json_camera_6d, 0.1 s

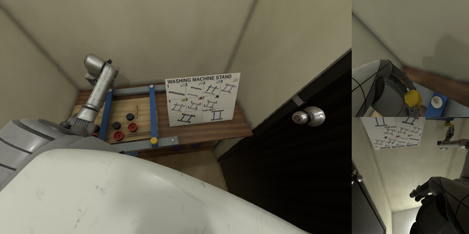R 281 406 367, 49 -67 -55, -60 -73 35, 104, tips 9 -10 133, 25 112 135, 7 113 135, -11 113 131. L -490 -205 816, 1 53 85, 91 34 -22, 27, tips 15 -30 134, 25 -74 135, 6 -72 135, -11 -47 60. Base. Camera 718, 0 -53 -85
{"right": {"position": [0.281, 0.406, 0.367], "rotation": [0.632, -0.159, 0.758, -0.596, -0.725, 0.345], "gripper": 0.104, "thumb": [0.009, -0.010, 0.133], "index": [0.025, 0.112, 0.135], "middle": [0.007, 0.113, 0.135], "ring": [-0.011, 0.113, 0.131]}, "left": {"position": [-0.490, -0.205, 0.816], "rotation": [0.406, -0.778, 0.480, 0.914, 0.342, -0.220], "gripper": 0.027, "thumb": [0.015, -0.030, 0.134], "index": [0.025, -0.074, 0.135], "middle": [0.006, -0.072, 0.135], "ring": [-0.011, -0.047, 0.060]}, "base": [0.000, 0.000, 0.000]}

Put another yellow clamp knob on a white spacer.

{"right": {"position": [0.281, 0.406, 0.367], "rotation": [0.632, -0.159, 0.758, -0.596, -0.726, 0.344], "gripper": 0.104, "thumb": [0.009, -0.010, 0.133], "index": [0.025, 0.112, 0.135], "middle": [0.007, 0.113, 0.135], "ring": [-0.011, 0.113, 0.131]}, "left": {"position": [-0.491, -0.206, 0.816], "rotation": [0.407, -0.777, 0.480, 0.914, 0.346, -0.215], "gripper": 0.012, "thumb": [0.017, -0.061, 0.122], "index": [0.023, -0.056, 0.130], "middle": [0.006, -0.058, 0.129], "ring": [-0.011, -0.046, 0.061]}, "base": [0.000, 0.000, 0.000]}
